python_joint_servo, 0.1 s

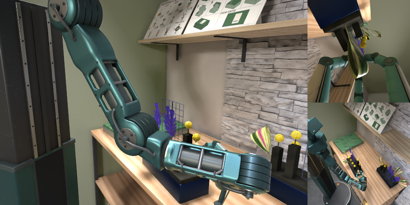R joints 4 25 64 53 -105 -151, 393 160 190, -69 71 -11, -51 -38 77, 27, tips 0 -21 150, 20 11 150, -19 11 150. Torso joints 826. Base. Camera 483 -451 489, -37 90 -21, 92 38 1
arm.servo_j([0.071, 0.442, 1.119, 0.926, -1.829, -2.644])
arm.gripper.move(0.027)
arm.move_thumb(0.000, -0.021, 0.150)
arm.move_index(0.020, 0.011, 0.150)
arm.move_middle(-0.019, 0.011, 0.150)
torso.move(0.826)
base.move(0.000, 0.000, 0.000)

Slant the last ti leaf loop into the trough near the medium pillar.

arm.servo_j([0.068, 0.442, 1.039, 0.931, -1.785, -2.684])
arm.gripper.move(0.012)
arm.move_thumb(0.001, -0.015, 0.147)
arm.move_index(0.008, -0.002, 0.143)
arm.move_middle(-0.011, 0.012, 0.147)
